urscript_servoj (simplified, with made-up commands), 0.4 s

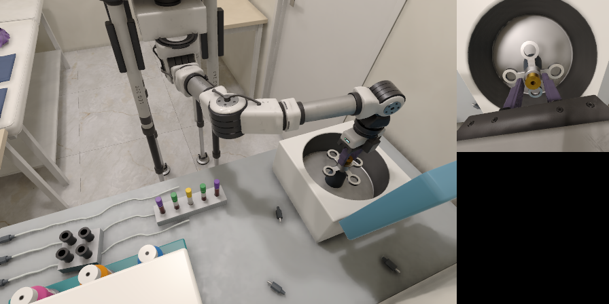R joints -1 100 -85 75 -82 97 -109, 705 386 182, 1 1 -100, -12 99 0, 37. Torso joints 590. Base. Camera 1017 -130 775, -59 24 -77, 35 94 3
servoj([-0.0229, 1.7435, -1.4846, 1.3176, -1.4317, 1.6888, -1.9051])
rq_move(169)
set_torso([0.590])
set_base([0.000, 0.000, 0.0000])

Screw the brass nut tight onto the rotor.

servoj([-0.0294, 1.7449, -1.4876, 1.3082, -1.4293, 1.6963, -1.9082])
rq_move(213)
set_base([0.000, 0.000, -0.0001])
